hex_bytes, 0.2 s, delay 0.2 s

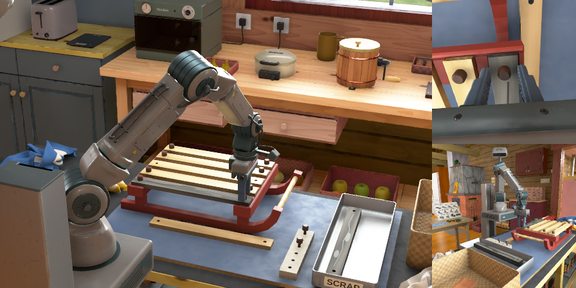R 93 977 1764, 0 100 0, -34 0 -94, 36. Base. Camera 1117, 0 42 91, 100 -1 0

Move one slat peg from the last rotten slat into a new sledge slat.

7FD803804800800800ABA800800800
